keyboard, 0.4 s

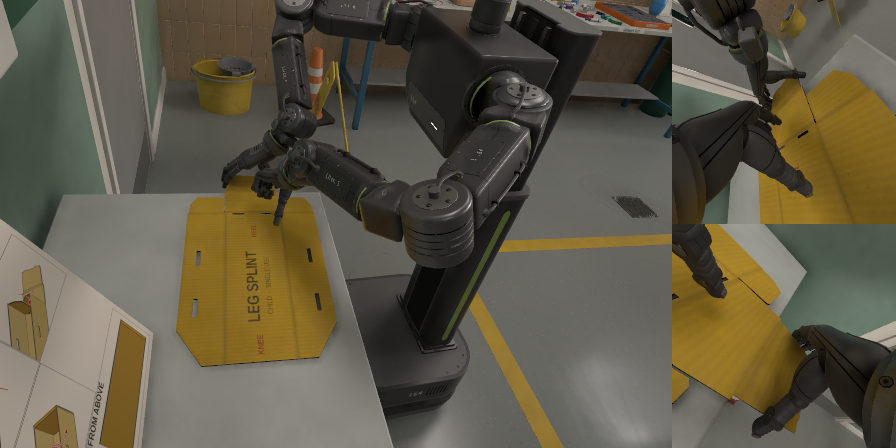R -109 675 895, -1 100 0, -99 -1 -16, 81, tips 12 -23 96, 18 101 97, 4 99 99, -10 100 97, -23 92 83. L -55 619 757, -27 95 -16, 46 -2 -89, 61, tips 13 11 103, 13 -89 104, 5 -37 62, -8 -34 56, -18 -33 50. Base. Camera 1460, 10 65 76, 99 -15 0

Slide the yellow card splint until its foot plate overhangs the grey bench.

R> a15 w53 q1 index 0 -1 1 ring 0 -1 0 L> a1 f6 w18 x1
